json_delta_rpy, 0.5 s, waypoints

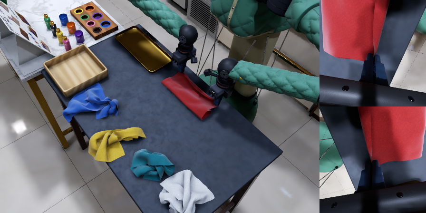R 489 109 36, 9 1 -100, 99 12 9, 2. L 462 358 37, 9 1 -100, -99 -12 -9, 2. Base. Camera 1094 902 1104, -30 -50 -81, -86 52 0

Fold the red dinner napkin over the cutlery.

{"right": {"position": {"x": 0.2, "y": 0.2, "z": -3.7}, "rotation": {"roll": -0.3, "pitch": 0.7, "yaw": 0.1}, "grip": 0.03}, "left": {"position": {"x": 0.3, "y": 0.2, "z": -3.3}, "rotation": {"roll": -0.3, "pitch": 0.4, "yaw": 0.0}}}
